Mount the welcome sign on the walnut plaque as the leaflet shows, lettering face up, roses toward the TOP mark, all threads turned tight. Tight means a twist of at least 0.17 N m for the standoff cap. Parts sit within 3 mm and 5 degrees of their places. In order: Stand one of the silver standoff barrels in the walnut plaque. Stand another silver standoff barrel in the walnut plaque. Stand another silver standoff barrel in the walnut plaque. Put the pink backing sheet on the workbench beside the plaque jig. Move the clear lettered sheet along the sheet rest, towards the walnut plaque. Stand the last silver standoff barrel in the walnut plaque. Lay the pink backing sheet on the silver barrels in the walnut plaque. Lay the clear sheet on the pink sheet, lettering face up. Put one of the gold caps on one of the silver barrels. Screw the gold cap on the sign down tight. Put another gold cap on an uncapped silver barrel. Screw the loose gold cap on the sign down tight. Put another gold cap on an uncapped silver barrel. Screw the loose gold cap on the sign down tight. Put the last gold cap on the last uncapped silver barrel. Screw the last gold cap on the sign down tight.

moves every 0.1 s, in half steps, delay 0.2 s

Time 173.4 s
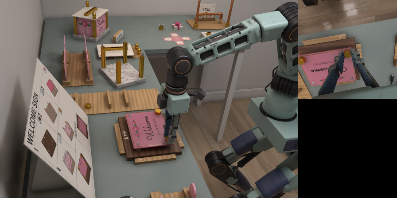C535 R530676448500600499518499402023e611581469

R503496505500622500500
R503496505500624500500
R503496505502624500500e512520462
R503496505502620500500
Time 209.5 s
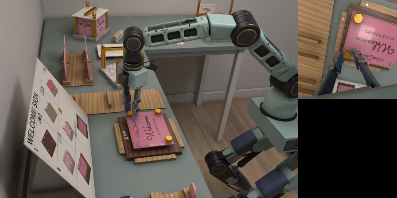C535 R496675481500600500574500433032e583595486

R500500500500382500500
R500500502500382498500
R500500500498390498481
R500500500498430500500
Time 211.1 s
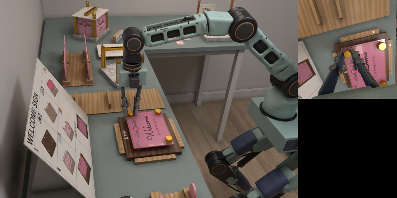C535 R496676480500600499599500512024e582594493

R505498503500622500500
R505498503500622498500
R505498503500622498500
R505498503502622498500
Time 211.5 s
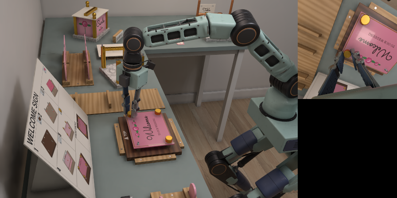C535 R496676480499600499572500431024e583594487

R505498503502622500500
R505498503500622500500
R505498503500624500500e502510472
R505498503500622498500
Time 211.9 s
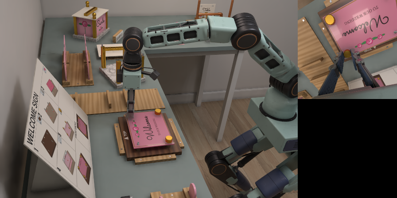C535 R496676480499600500491500400024e583596483

R505498503502620498500
R505498503502622500500
R505498503502624500500
R505498503500622500500
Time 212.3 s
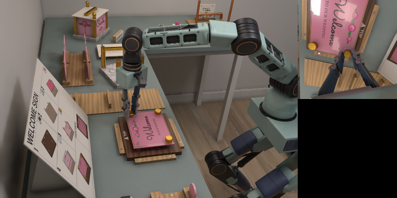C535 R496676480499600499424499435024e584598478

R505498503500622500500
R506498501502620500500e500518473
R504498499500614500500
R504498499500572500500
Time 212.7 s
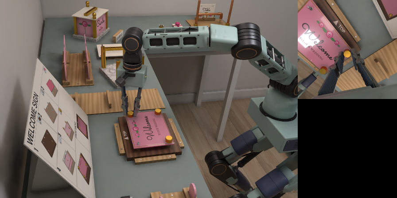C535 R496676481499600500404499530024e584600474

R504498499500528500500
R502498498
hold
R502498498500508498500
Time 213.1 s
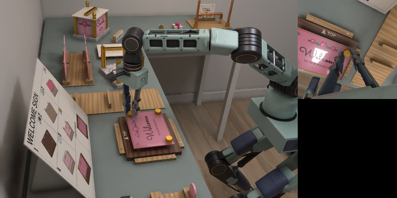C535 R496676481499600500425499566024e584602471

R502498498500532500500
R502498498498552500500
R502498498498540500500
hold
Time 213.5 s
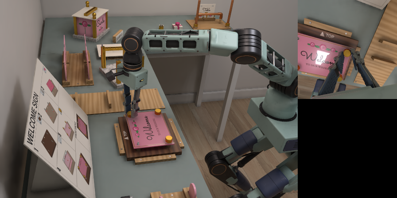C535 R496676481500600501435499576024e584603471

hold
hold
R500498498500502500514
hold
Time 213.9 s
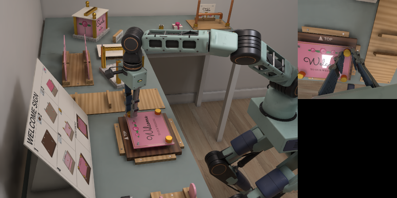C535 R496676481500600500445500584024e583603470

R500500500
hold
R500492502500488502500
R500478500501470504500
